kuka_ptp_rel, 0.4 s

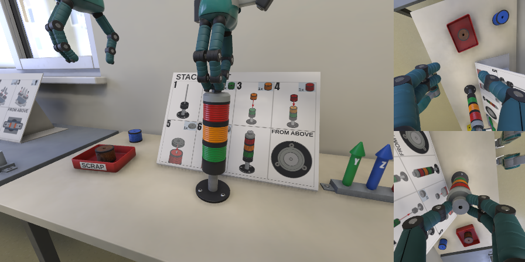R joints 125 26 -78 72 103 -91 -94, 501 83 244, 0 0 -100, -98 21 0, 21, tips 0 -19 145, 12 19 146, -12 20 146. L joints 108 88 -68 94 -76 101 14, 502 372 298, 0 0 -100, 95 -31 0, 63, tips 0 41 145, 12 -40 146, -12 -39 146. Torso joints 414. Base. Head 17 19. Camera 189 27 256, 90 28 -32, 29 -96 0

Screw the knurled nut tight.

R: PTP_REL {A1 2.31, A2 0.60, A3 -4.10, A4 0.30, A5 3.59, A6 2.86, A7 50.86}
R: GRIP(6.0)
R: SET_thumb({thumb_x 0.0, thumb_y 2.5, thumb_z -1.0})
R: SET_index({index_x 0.0, index_y -2.2, index_z -0.4})
R: SET_middle({middle_x 0.0, middle_y -2.7, middle_z -0.9})
L: PTP_REL {A1 -0.06, A2 0.00, A3 -0.03, A4 -0.04, A5 -0.01, A6 -0.05, A7 -0.06}
